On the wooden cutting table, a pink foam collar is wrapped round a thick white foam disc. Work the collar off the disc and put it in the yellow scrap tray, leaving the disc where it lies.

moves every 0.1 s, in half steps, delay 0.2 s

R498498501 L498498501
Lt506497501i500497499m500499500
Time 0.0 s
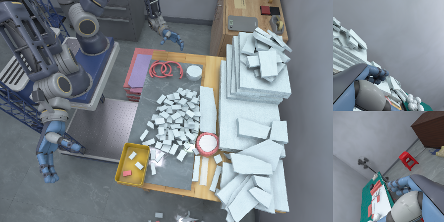C561 R433616277573505432434532432081t513490603i518589604m503590605r489590602e389554380 L503665435489492401401492512080t513510603i518411604m503411605r489410602e462591488

Lt531478501i501492497m500492499r500497499
Lt548452489i503480488m500481496r499489496
Lt541431472i504474481m500470487r497477488
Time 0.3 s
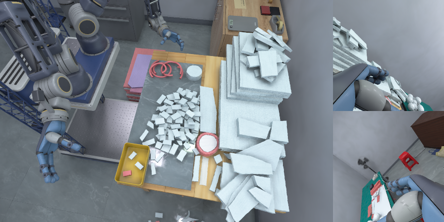C561 R433616277573505432434532432081t513490603i518589604m503590605r489590602e389554380 L503665435489492401401492512080t517508604i518409604m503410605r489410602e462591488

Lt508426461i504477481m500472483r496475483
Lt488448469i502486487m500486490
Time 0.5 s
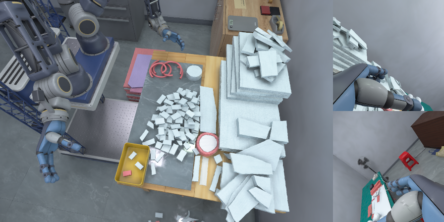C561 R433616277573505432434532432081t513490603i518589604m503590605r489590602e389554381 L503665435489492401401492512069t554479600i520398598m503396603r489402600e462591488

Lt482474485i501496496m500492493r499493493
Lt490492497i499501501m500497497
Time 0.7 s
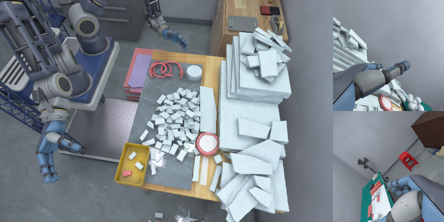C561 R433616277573505432434532432081t513490603i518589604m503590605r489590602e389554381 L503665435489492401401492512036t564430572i522385587m503377591r486385588e462591488

Lt496504505i494521516m500519512r500508507
Lt493517510i492548522m500560515r502545517
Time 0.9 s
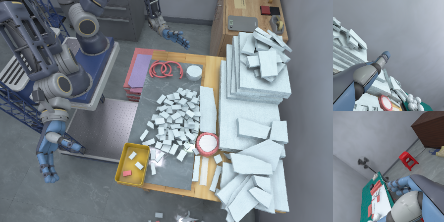C561 R433616277573505432434532432081t513490603i518589604m503590605r489590602e389554381 L503665435489492401401492512025t552416564i522383586m503373588r486381584e462591488

Lt485529509i494565515m501583487r505577498
Lt476536500i498551504m502564463r506570464
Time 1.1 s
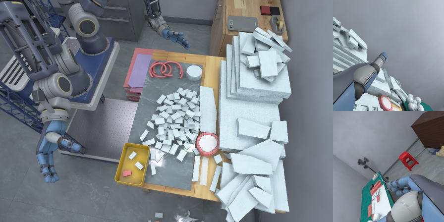C561 R433616277573505432434532432081t513490603i518589604m503590605r489590602e389554381 L503665435489492401401492512015t549418568i518395596m503386597r486387590e462591488

Lt477531494r503538456
Lt485520494m501506484
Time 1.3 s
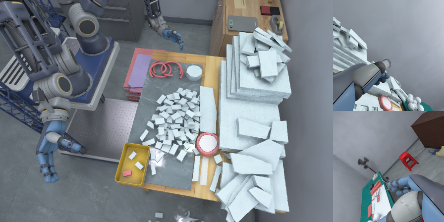C561 R433616277573505432434532432081t513490603i518589604m503590605r489590602e389554381 L503665435489492401401492512000t539436575i513439608m504449592r490446594e462591488

Lt491510498i500504499m500502494
Lt496504499i500504499m500500495r500500497
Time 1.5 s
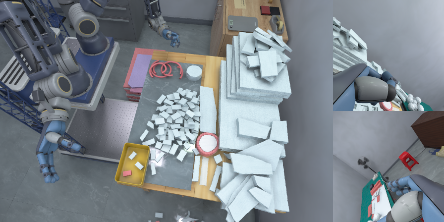C561 R433616277573505432434532432081t513490603i518589604m503590605r489590602e389554381 L503665435489492401401492512000t524456570i514455606m505463568r491466560e462591488

Rm500499500 Lt498502499i500504499
Ri498500500m500484499r500491501 Li501504499
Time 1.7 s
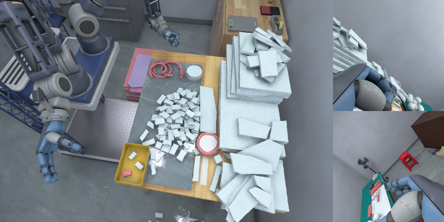C561 R433616277573505432434532432081t513490603i518589604m503590605r489590602e389554380 L503665435489492401401492512000t519461569i514456605m505464565r492467557e462591488

Ri496500500m500463488r500464495
Ri496500500m501454468r502447472 Li500501500
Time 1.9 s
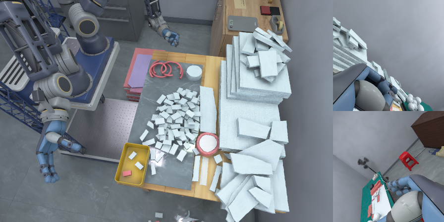C561 R433616277573505432434532432081t513490603i518589604m503588605r489590602e389554381 L503665435489492401401492512000t518462568i514459605m505463562r492466555e462591488

Ri497500500m502466464r502458456 Li500499500
Rm501485474r502482465
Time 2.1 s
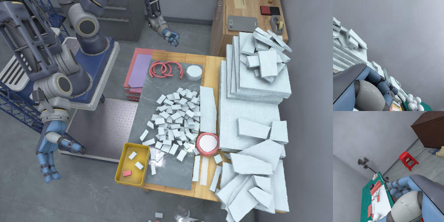C561 R433616277573505432434532432073t513490603i515589604m503561598r489564601e389554381 L503665435489492401401492512000t518463568i515461604m505463562r492466555e462591488

Rr501497483
Rm500499494r500499494
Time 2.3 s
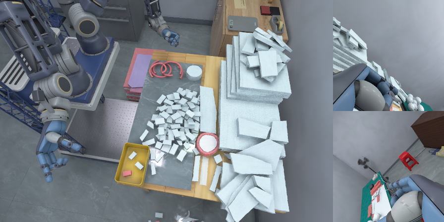C561 R433616277573505432434532432061t513490603i513589604m505538572r491534568e389554381 L503665435489492401401492512000t518463568i515461604m505463562r492466555e462591488

Rt500501500i500499500r500500495 Li499500500
R506502498497496503500t500512501i500489501 L501500496503500497500
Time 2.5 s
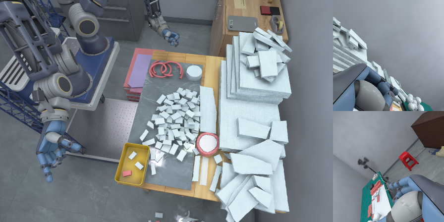C561 R433616277573505432434532432061t513489603i513589604m505537566r492533560e389554381 L503665435489492401401492512000t518463568i515462604m505463562r492466555e462591488

R518506498495490508500t500515501i500484501m500500499 L507502489506500494500i500499500
R535512496491484516500t500514501i500486501 L514506480512500491500i500498501
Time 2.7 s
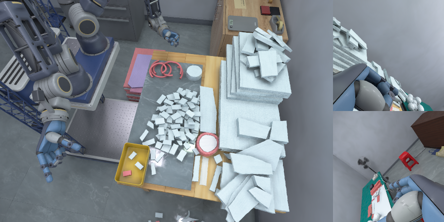C561 R433616277573505432434531431059t513491604i513587604m505536563r492533556e389554380 L503665435489492401401492512000t518463568i515462604m505463562r492466555e462591488

R547516494486480520500t500512500i500487500 L518510474515500488500i500499500
R551518494483476523500t500513500i500488500 L520510472516502486500
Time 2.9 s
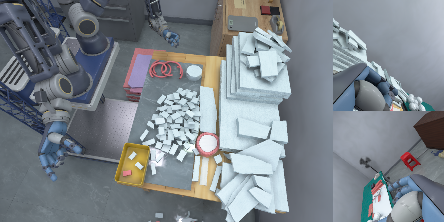C561 R436617277576506435436527428042t513502605i513575605m505536563r491533556e391554377 L504666433488496401401495512000t518463568i515462604m505463562r492466555e463591486

R552518498483476523500t500512500i500489500 L520510472519502487500i500499500
R552518498483476523500t500502500i500498500 L520510472519502487500
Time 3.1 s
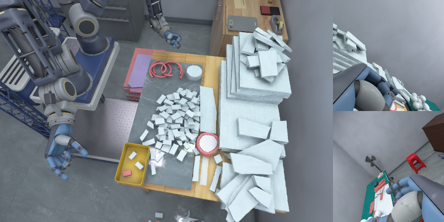C561 R442619276580509441440517422031t513509605i513568605m505536563r491533555e393555372 L506667430488502401401499512000t518463568i515462604m505463562r492466555e464591484

R554522497482476521500t500506499i500493499m500500498r500500499 L520510472516502486500
R552524498482476521500t500503500i500497500m501500500r500501500 L520512472516502486500
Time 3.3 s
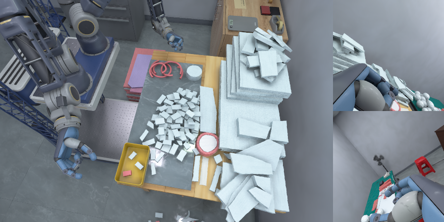C561 R448621276584513448447507416021t513516605i513562605m505536563r491533555e396556368 L508669427487510401401503513000t518463568i515462604m505463562r492466555e465591481

R551522501480476522500t500501500i499500500 L519512470516502486500
R552522502480476522500t500504499i500495499m500501500 L519512470516502486500
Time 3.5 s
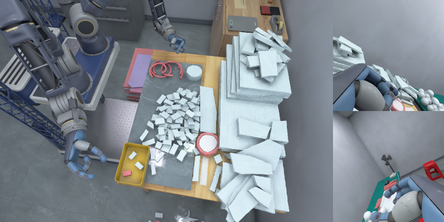C561 R454624276587517455454497411018t513517604i513559605m505536562r491534555e398558363 L511670424487516402401507514000t518463568i515462604m505463562r492466555e466591478

R553524504480476520500t500501500i500499500m499500500 L519510470516502486500
R553526504480476520500t500505499i501495499m500500499r500500499 L520510472516502486500
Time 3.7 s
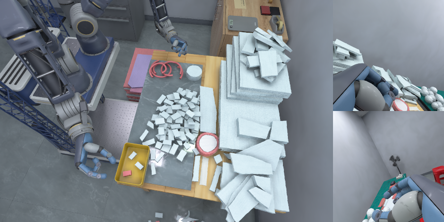C561 R460627276589522461463487408017t513518605i513560605m506536562r491534555e401560359 L513672420487522403402512516000t518463568i515462604m505463562r492466555e467592476

R551528505480476520500t500499501i500502501m500500501r500499500 L519512470516502486500
R551528507479476518500 L519514470516502486500
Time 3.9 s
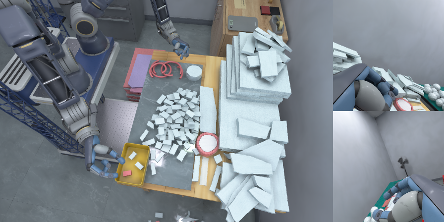C561 R466630277591526467473478406014t513520604i513557605m505537562r491534555e404562355 L515674417488529405403516517000t518463568i515462604m505463562r492466555e468592473

R550528508479476518500 L519514470518502485500
R550528509479476518500 L516512469516502486500
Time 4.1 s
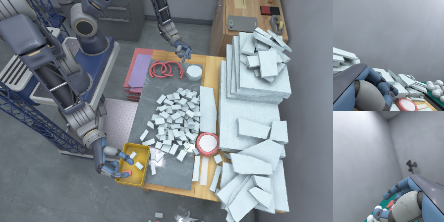C561 R472633277591531473483469406014t513521604i513557605m505536562r491534555e407564351 L518675414489535407404520519000t518463568i515462604m505463562r492466555e469592470

R548530510479476518500 L516512469516504486500
R548530510476476517500 L517514470516504486500
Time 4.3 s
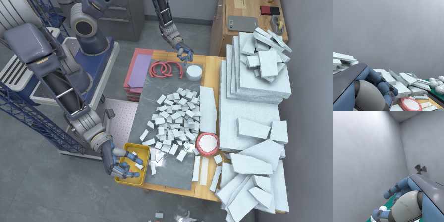C561 R478637278591536479494461408016t513519605i513559606m505537563r491533555e410567348 L520677410490542410405524522000t518463568i515462604m505463562r492466555e470593467

R546532511476474517500 L519514470516504486500
R545534513476476517500 L518514468516504486500
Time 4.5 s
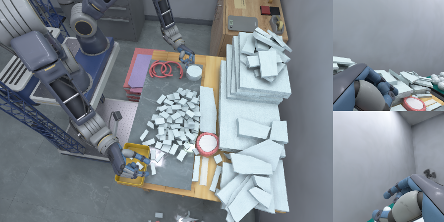C561 R483640279590540484505453412016t513519605i513559606m505537563r491533555e413570344 L522679407491548412407528525000t518463568i515462604m505463562r492466555e471593464

R546534515476476515500 L518514468516504486500
R546534515478476514500 L516516467516504486500
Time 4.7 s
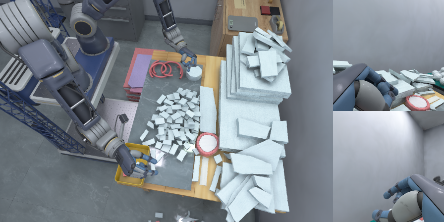C561 R488644280589545489517446417016t513519605i513559606m505537563r491533555e416573341 L524681404492553416409531528000t518463568i515462604m505463562r492466555e472594461

R543536514477476513500 L516516467516504486500
R542536517475474513500 L516514469515504484500
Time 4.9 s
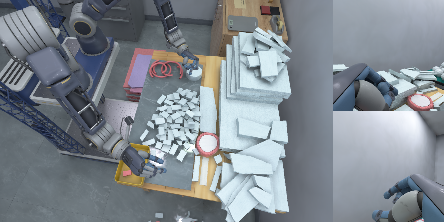C561 R494648282587549492527441424016t513519605i513559606m505537563r491533555e419576339 L526683400494558419411534531000t518463568i515462604m505463562r492466555e473595458

R543538519475474513500 L516516467515504484500
R540538517475476513500 L514516467514504486500
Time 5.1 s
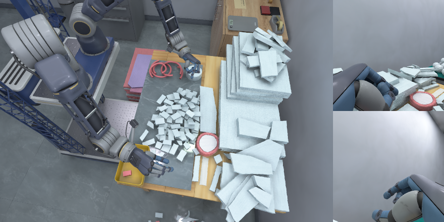C561 R499653284585553496537436433016t513519605i513559606m505537563r491533555e423580337 L528685397496563423414537535000t518463568i515462604m505463562r492466555e473596455

R539538520477476513500 L514516467514504486500
R537538521476474511500 L516518467515504484500
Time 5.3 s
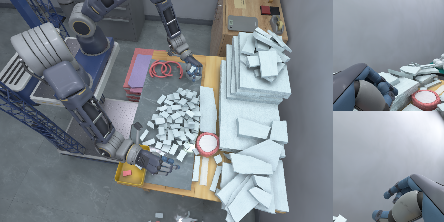C561 R503657286582557499547432443016t513519605i513559606m505537563r491533555e426583335 L530687393499568426417540539000t518463568i515462604m505463562r492466555e474597452

R537540521474474511500 L513518466515506484500
R535542519474474511500 L513518466516506486500
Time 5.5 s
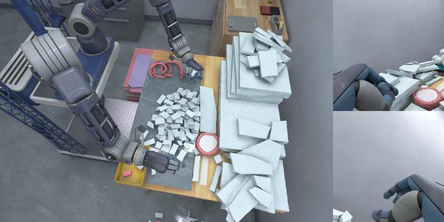C561 R508662288579561501555430454016t513519605i513559606m505537563r491533555e429587333 L532689390501572430420542542000t518463568i515462604m505463562r492466555e475599448

R533542520476474509500 L513518466516506486500
R533542522476474509500 L513518466516506486500
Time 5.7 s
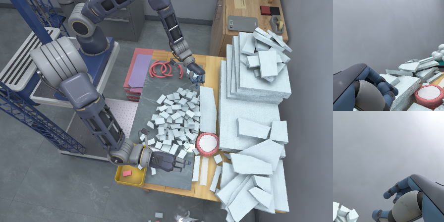C561 R512666290576565502562429466016t513519605i513559606m505537563r491533555e432591332 L534692386504575434423544546000t518463568i515462604m505463562r492466555e475600444

R532544523476474509500 L513518466514506484500
R530544523475474507500 L510520464514506484500
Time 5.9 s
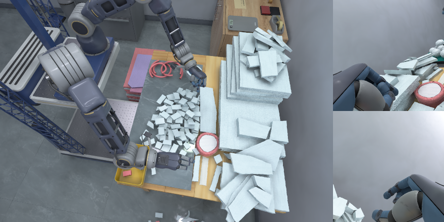C561 R516672292574568504567429479016t513519605i513559606m505537563r491533555e436595331 L535694382507579439427546551000t518463568i515462604m505463562r492466555e475602441

R530544523475472507500 L510520464514506484500
R528544524475472507500 L510520464516506486500
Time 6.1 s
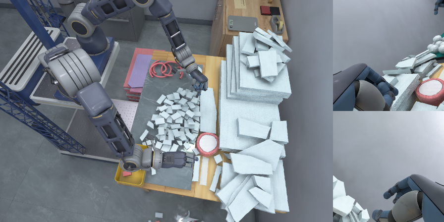C561 R519677294571571505571430493016t513519605i513559606m505537563r491533555e439599331 L537697378510581443431547555000t518463568i515462604m505463562r492466555e476604437

R525544523477472506500 L510520464516506486500
R523546523477474506500 L508520463514508484500
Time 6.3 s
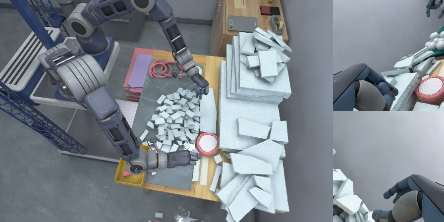C561 R523682297568573505573432507016t513519605i513559606m505537563r491533555e442604330 L538699375513584447435548559000t518463568i515462604m505463562r492466555e476606433

R523546523477472506500 L509522465514508484500
R521546524477472506500 L509524465516506486500
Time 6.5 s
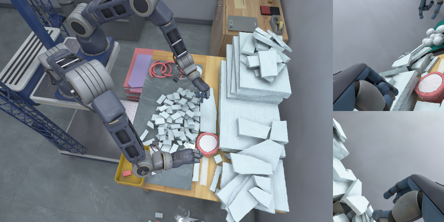C561 R525687299566575506573435520016t513519605i513559606m505537563r491533555e445608331 L540701371516586452439547564000t518463568i515462604m505463562r492466555e476609429

R519546523476472504500 L507522461514508486500
R519548523476472504500 L505522462514508484500
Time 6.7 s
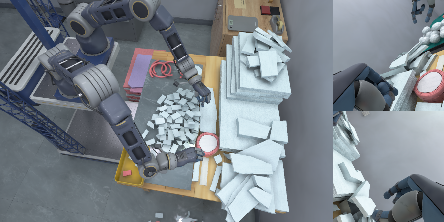C561 R528692301563577506572439534016t513519605i513559606m505537563r491533555e448613331 L541704367520587456444547568000t518463568i515462604m505463562r492466555e476611425

R517548524476470504500 L506524464514508484500
R515548524478470504500 L505524462514508484500
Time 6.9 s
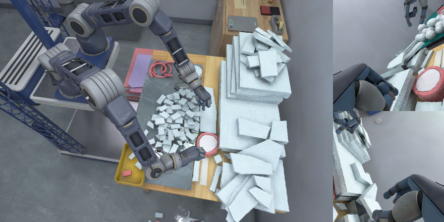C561 R530698304561579505568444546016t513519605i513559606m505537563r491533555e451618331 L542707363523589459448546572000t518463568i515462604m505463562r492466555e475614421

R515546524478470504500 L505524462514508486500
R512544521480472503500 L502522465514508486500e489530457
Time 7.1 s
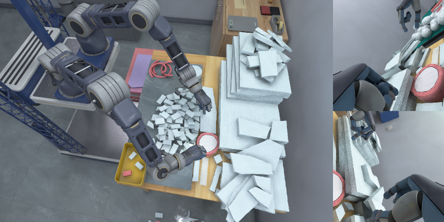C561 R532703306559580505563449559016t513519605i513559606m505537563r491533555e453624332 L543710359527589463453545576000t518463568i515462604m505463562r492466555e475617417

R509538518484476502500 L500520470510506488500e482528451
R507528514487482500500 L500514477507504491500e482524457
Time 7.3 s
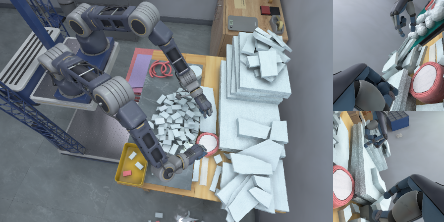C561 R534709309558582505557456569016t513519605i513559606m505537563r491533555e455629333 L544713355530589467458543580000t518463568i515462604m505463562r492466555e473620413

R504520511490486502500 L500510483506504494500e487520471
R500510506494492502500 L501506491505502496500e491514482
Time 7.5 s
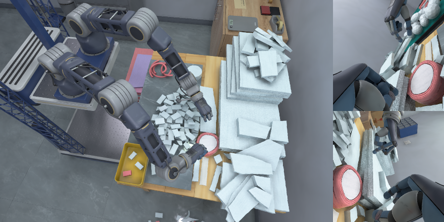C561 R535713310557582506551460576016t513519605i513559606m505537563r491533555e457633334 L544715351534589470461542582000t518463568i515462604m505463562r492466555e471623408

R499504503 L499502496
hold
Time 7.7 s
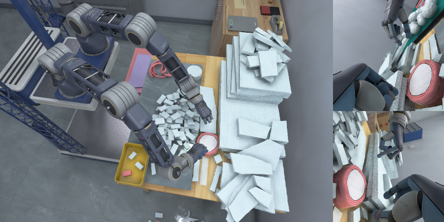C561 R535715311556583506548463580016t513519605i513559606m505537563r491533555e457635334 L544716350535589471463541583000t518463568i515462604m505463562r492466555e470624406

R499496503499500498500
hold
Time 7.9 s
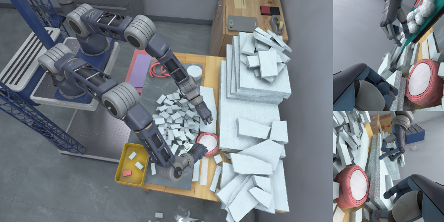C561 R535715311555583506547463580016t513519605i513559606m505537563r491533555e457635334 L544716350535589472463541584000t518463568i515462604m505463562r492466555e470625406

hold
R498498501
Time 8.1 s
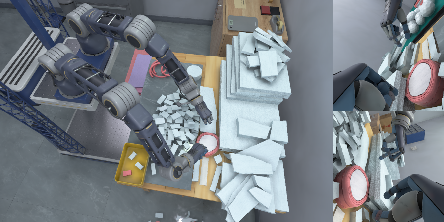C561 R535715311556583505547463580016t513519605i513559606m505537563r491533555e457635334 L544716349535589472463541584000t518463568i515462604m505463562r492466555e470625406

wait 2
L497496503
hold
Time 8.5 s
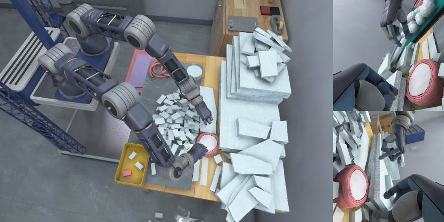C561 R535715311556583505547463580016t513519605i513559606m505537563r491533555e457635334 L544716349535589472463541584000t518463568i515462604m505463562r492466555e470625406

hold
R501500502 L499500496
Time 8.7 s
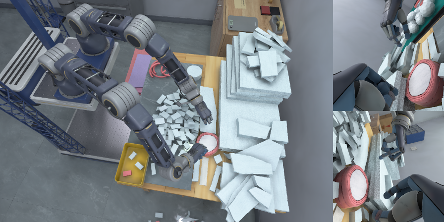C561 R535715311556583505547463580016t513519605i513559606m505537563r491533555e457635334 L544716350535589472463541584000t518463568i515462604m505463562r492466555e470624406

R510516509 L506510476
R519534517 L513526453
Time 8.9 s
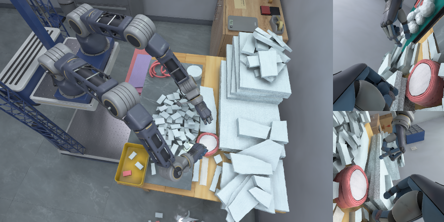C561 R536715311556583505547463580016t513519605i513559606m505537563r491533555e457635334 L544716349535589472463541584000t518463568i515462604m505463562r492466555e470624406

R523552522 L517542441
R520560520 L518550443
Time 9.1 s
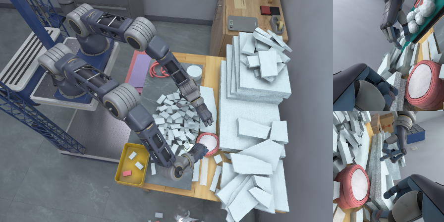C561 R538719313556583505547463580016t513519605i513559606m505537563r491533555e458639335 L546719344535589472463541584000t518463568i515462604m505463562r492466555e470630404

R514556516 L512552457499500498500
R508546510 L505546473
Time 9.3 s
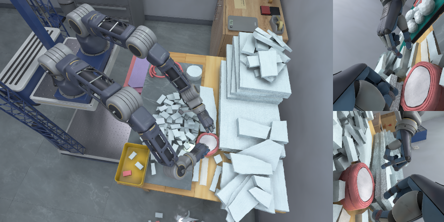C561 R540726315556583506547463580016t513519605i513559606m505537563r491533555e459647335 L548725338535589472463540584000t518463568i515462604m505463562r492466555e470639403

R504536505 L503536484
R501528502 L501526491
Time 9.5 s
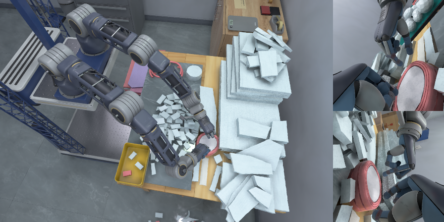C561 R542731316556583505547463580016t513519605i513559606m505537563r491533555e458653336 L549730335535589472464541584000t518463568i515462604m505463562r492466555e470648402

R499520503 L499520498
R498514501 L498516501
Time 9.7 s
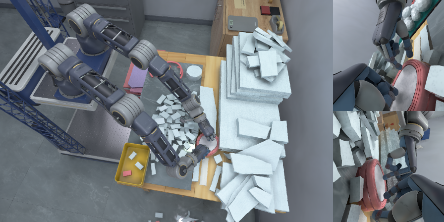C561 R542735316556583505547463580016t513519605i513559606m505537563r491533555e458657336 L549733333535589472464541584000t518463568i515462604m505463562r492466555e470652402

Li499496501
Ri500499499 L497508503
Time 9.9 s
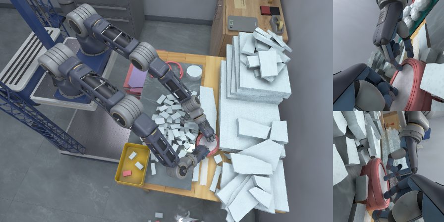C561 R542736316556582506547463580017t513519605i513560606m505537563r491533555e457659336 L549735333536589471464541584000t518463568i515462604m505463562r492466555e470654403

Li499498501
R499498503 Li499498501
